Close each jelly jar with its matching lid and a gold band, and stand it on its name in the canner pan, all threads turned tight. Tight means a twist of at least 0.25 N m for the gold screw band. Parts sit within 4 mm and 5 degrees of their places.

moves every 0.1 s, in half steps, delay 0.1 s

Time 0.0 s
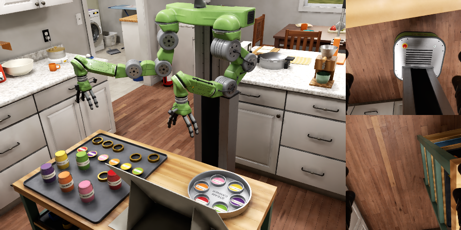C527 R363688666500600500573500432126t518426647i518574647m482574647r482426647e437641677 L504688576500600500427500568126t518574647i518426647m482426647r482574647e562652618

R502498500 L502500500
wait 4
L504498500
hold
hold
R504498500
hold
R504492500 L502494500
R502480500e500482500 L504482500e500484500
R502462500e498466500 L504466500e500466500
R502448500e498454500 L502450500e498456498
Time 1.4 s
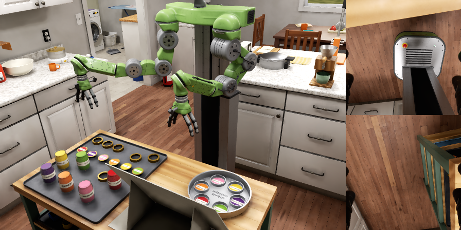C527 R363684665500600500573500432126t518426647i518574647m482574647r482426647e437638677 L504684576500600500427500568126t518574647i518426647m482426647r482574647e563648618

R504446500e500452500 L502446500e496456498
R504450500e500454500 L502450500e498456498
R504452500e500454500 L504454500e500456500
R502454500e500454500 L504456500e500456500
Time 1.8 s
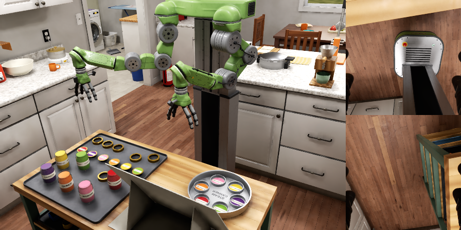C527 R363674665500600500573500432126t518426647i518574647m482574647r482426647e437628677 L504674576500600500427500568126t518574647i518426647m482426647r482574647e562639618

R502456500e500456500 L502458500e500454500
R502468500e500464500 L502470500e502462500
R504484500
L504496500
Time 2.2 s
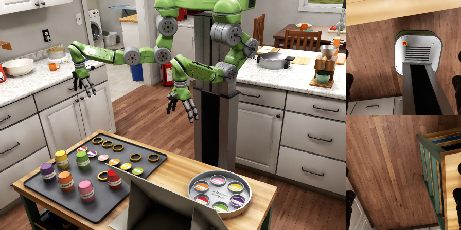C527 R363668665500600500573500432126t518426647i518574647m482574647r482426647e437621677 L504668576500600500427500568126t518574647i518426647m482426647r482574647e562632618

hold
R502496500
hold
R508496502500496500500t500503500i500497500m500497500r500503500 L504500494498500500500t500497500i500504500m500504500r500496500
R532496507500482500500t500509500i500491500m500491500r500509500 L514506463488500495500t500491500i500509500m500509500r500491500
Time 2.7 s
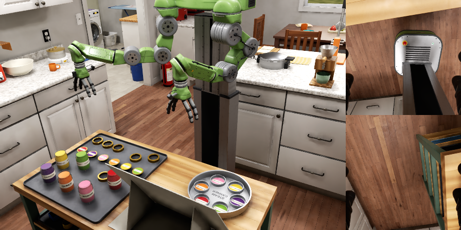C527 R363668665500600500573500432126t518426647i518574647m482574647r482426647e438621677 L504668575500600500427500568126t518574647i518426647m482426647r482574647e562632618

R559496513500466500500t500512500i500488500m500488500r500512500 L523512427478500491500t500488500i500512500m500512500r500488500
R589500520500446500500t500510500i500489500m500489500r500511500 L535514397473498487500t500490500i500511500m500511500r500489500
R605508523500432500500t500507500i500489500m500489500r500511500 L543510384469498483500t500492500i500511500m500511500r500489500
R603536523500426500500t500506500i500489500m500489500r500511500 L548506378465500480500t500494500i500511500m500511500r500489500
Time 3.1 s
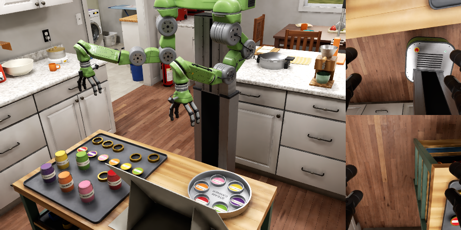C527 R373668668500600500586500450108t518438647i518562647m482562647r482438647e448623679 L508670563506599488427512567108t518562647i518438647m482438647r482562647e560634616

R583562518500428498500t500505500i500489500m500489500r500511500 L550500378465500478500t500495500i500511500m500511500r500489500
R551574512502438496500t500506500i500489500m500489500r500511500 L550492378465500478500t500494500i500511500m500511500r500489500
R522562505502454498500t500507500i500489496m500489496r500511496 L552484380465500476500t500493500i500510500m500510500r500490500
R506538502500476498500t500508499i500489491m500489491r500511491 L563478389465502474500t500492500i500504500m500504500r500496500
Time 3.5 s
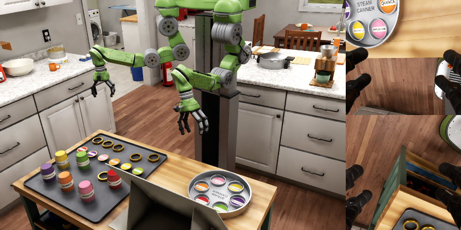C527 R390680671500600500600500501085t518446647i518547647m482547647r482453647e465630682 L519670534522591465431540560085t518554647i518453647m482453647r482547647e554638609

Rt500509500i500488486m500488486r500512486 L577472399465502472500t500492500i500504500m500504500r500496500
Rt500509496i500494492m500494492r500506492 L586466408465502470500t500502500i500502500m500502500r500498500
Rt500509492i500496493m500496493r500504493 L592460414465502468500t500494500i500516498m500516498r500484498
R504498502500500502500t500509489i500498496m500498496r500502496 L594456418465504466500t500499500i500501500m500501500r500499500
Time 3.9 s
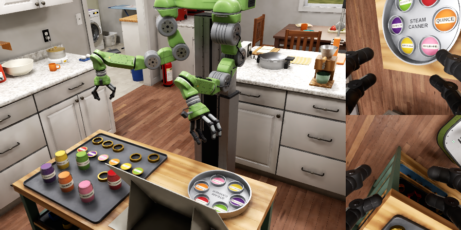C527 R390683671501600500600499507060t518458645i518534635m482534635r482466635e466630682 L534664513538575446442565549074t518548647i518458647m482458647r482542647e554641606

Rt500507491 L594452422468504464500t500495500
L594446424470506461500t500497500
Rt500502496 L591440428470506459500
Rt500502498i500499499m500499499r500501499 L591434432470508455500
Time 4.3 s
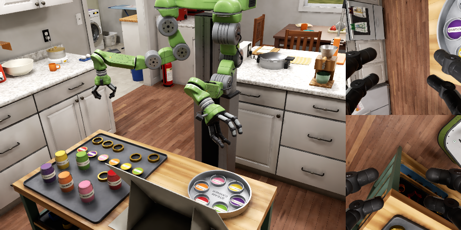C527 R390683672500600500600500507050t518466634i518532631m482532631r482468631e466630682 L554653496552551431462586535068t518543647i518459647m482459647r482541647e555644605

R502498500t500502501i500494498m500494498r500506498 L593428436470510451500
Rt500500501i500501500m500501500r500499500 L593426442474512445500
Rt500501499i500499500m500499500r500501500 L591422444475514437500
Rt500500497i500503501m500503501r500497501 L589418444479518425500
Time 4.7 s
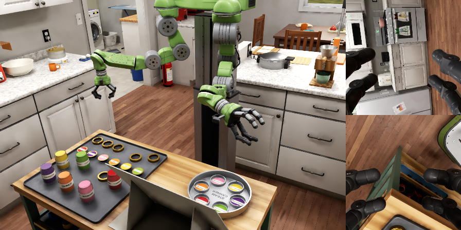C527 R390683671500600500600500507045t518468634i518529630m482529630r482471630e466630682 L570640484558522422491597521067t518542647i518458647m482458647r482542647e557645604

L586424448484522415500
L576446459494530404500
L563484477507534396500
L548534502523538399500
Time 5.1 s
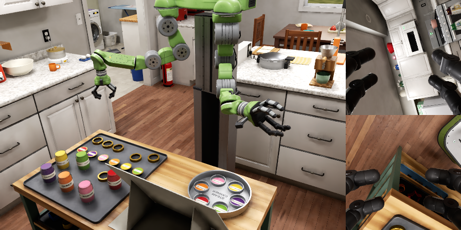C527 R390683671500600500600500507048t518468631i518531631m482532631r482469631e466630682 L588624472542479412556582507067t518542647i518458647m482458647r482542647e562650604

L537578526536538406500
Re494524500 L528608543544534422500e506518542
L524616551545530438500e500504534
L521616557544526450500
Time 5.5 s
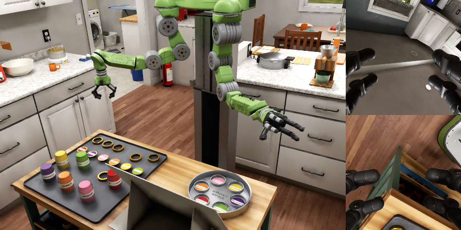C527 R390683671500600500600500507048t518468631i518532631m482532631r482468631e465634682 L594640476506487401594534502067t518542647i518458647m482458647r482542647e564654612

L521616561544522460500
L523612565544520468500
L523606567541518474500
L519592563535514480500
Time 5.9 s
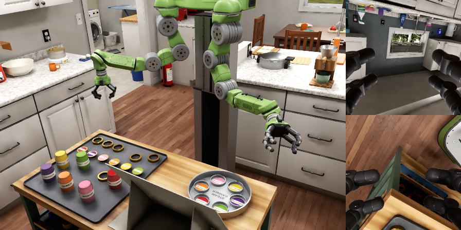C527 R390683671500600500600500507048t518468631i518532631m482532631r482468631e465633682 L597664489491517402599507492067t518542647i518458647m482458647r482542647e563654616

L516572553529510485500
L509538532516506493500
L503512512
hold
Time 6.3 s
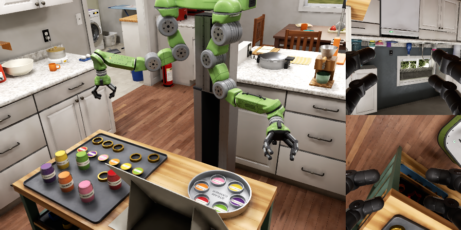C527 R390683671500600500600500507048t518468631i518532631m482532631r482468631e465633682 L600677498487534407599500487067t518542647i518458647m482458647r482542647e562654618

hold
hold
hold
R502498502 L504498502
R504498504
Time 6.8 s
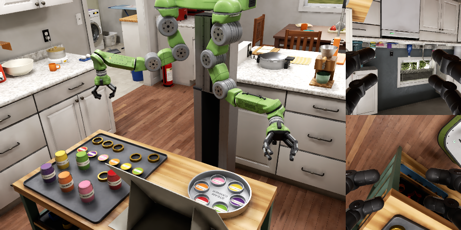C527 R390683671500600500600500507048t518468631i518532631m482532631r482468631e465633682 L600677498487534407599500487067t518542647i518458647m482458647r482542647e562654618

hold
R502498502
hold
hold
B500499502
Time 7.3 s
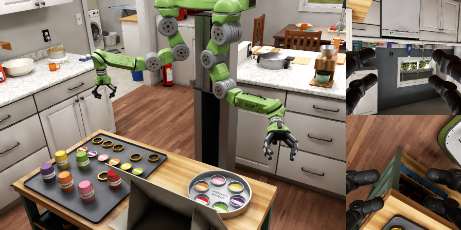C527 R390683672500600500600500507048t518468631i518532631m482532631r482468631e466633682 L600677498487534407599500487067t518542647i518458647m482458647r482542647e562654618

B500498508
B501496516
B501494525
B502492533
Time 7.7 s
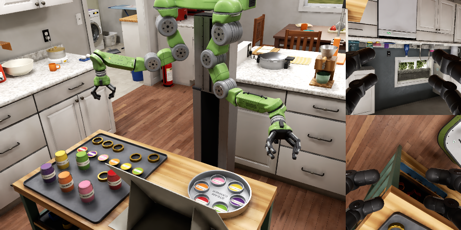C527 R389683668500600500599500510048t518468631i518532631m482532631r482468631e465633681 L604677500490534406599500490067t518542647i518458647m482458647r482542647e562654619

B502490541
B502488549
B502487556
B503485562
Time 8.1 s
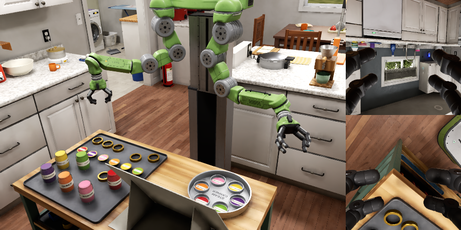C527 R386683649500600500597500524048t518468631i518532631m482532631r482468631e459633672 L623677514504534406600500504067t518542647i518458647m482458647r482542647e565654626

B504483567
B504482573
B504482578
B505481582
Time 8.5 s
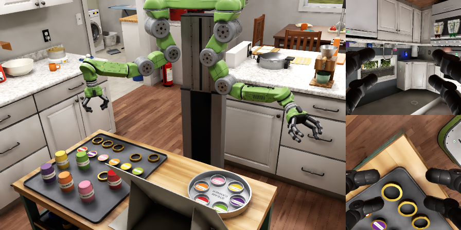C527 R387683622500600500590500544048t518468631i518532631m482532631r482468631e453633659 L646677538523534409597500524067t518542647i518458647m482458647r482542647e566654635

B505479584
B505479586
B505479588
B505479589
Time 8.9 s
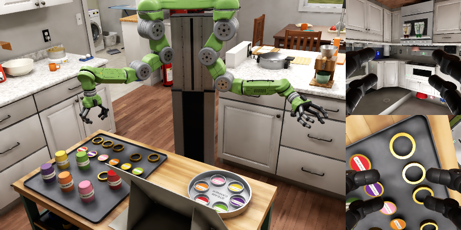C527 R394683590500600500577500564048t518468631i518532631m482532631r482468631e449633642 L666677571544534417588500547067t518542647i518458647m482458647r482542647e565654646

L500500500502500500500 B505478588
B505479587
B505479585
B504480583
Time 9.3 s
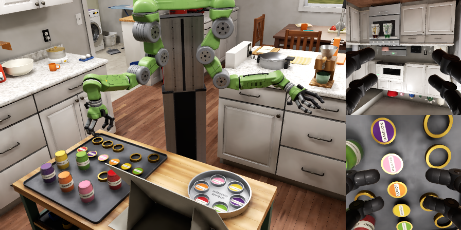C527 R410683560500600500558500581048t518468631i518532631m482532631r482468631e450633624 L677677609563535431574500567067t518542647i518458647m482458647r482542647e561654657

B504481578
B504482575
B504483569
B503485564
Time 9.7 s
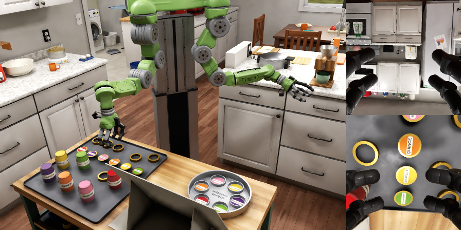C527 R428683539500600500540500592048t518468631i518532631m482532631r482468631e454633610 L680677644577535446558500582067t518542647i518458647m482458647r482542647e556654666

B503487557
B502488550
B502489543
B501491535
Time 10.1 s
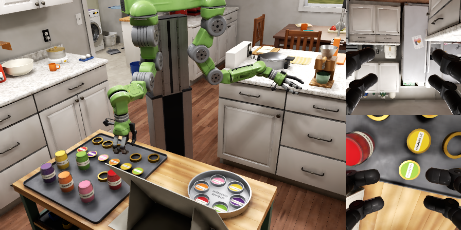C527 R444683526500600500526500597048t518468631i518532631m482532631r482468631e459633601 L677677667584535458545500589067t518542647i518458647m482458647r482542647e551654671

B501494527
B501496519
B501497510
hold
